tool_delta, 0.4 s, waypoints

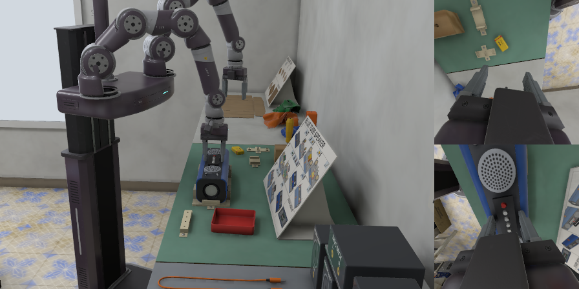R -5 580 1515, -1 100 0, 100 1 -5, 52. L 80 442 1912, 0 100 0, -92 0 40, 78. Base. Camera 697, 0 33 94, 100 -1 0

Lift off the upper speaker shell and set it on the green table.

R500500506499501500500 L500500500500499499500 B500500500
